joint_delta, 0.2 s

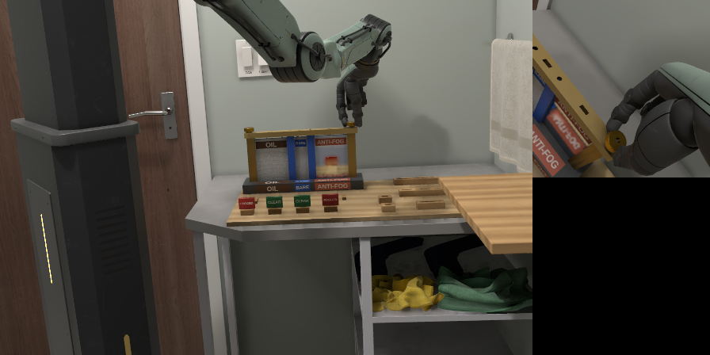R joints -19 47 55 28 -79 -51, 734 341 198, 1 0 -100, 33 94 0, 4, tips 7 39 149, 32 71 150, 8 54 84, -13 50 75. Torso joints 721. Base. Camera -390 -937 444, 53 82 -23, 83 -56 -7

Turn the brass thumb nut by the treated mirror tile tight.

R500500500500500500496t515511497i493490495m500500499r500500500
